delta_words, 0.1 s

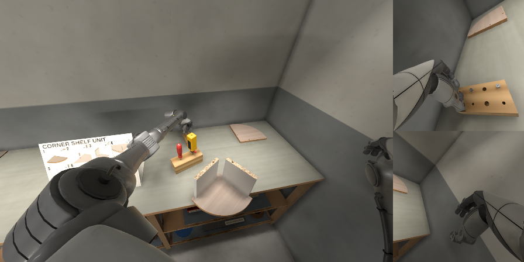R 574 356 283, 35 90 27, 46 -41 79, 48, tips 13 19 134, 25 83 135, 7 83 136, -11 84 131. L -66 667 815, 4 100 5, -70 7 -71, 8, tips 17 -34 122, 18 -68 124, 7 -47 81, -11 -43 71. Base. Head 36 39. Camera 716, 0 63 78, 100 0 0

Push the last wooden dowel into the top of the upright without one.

R right 0 tipaway 0 open 1t500500500r500499500 L down 6 away 1 tipaway 0 open 1t501500500i499500500m500500500r500500500 B500500500 E499500
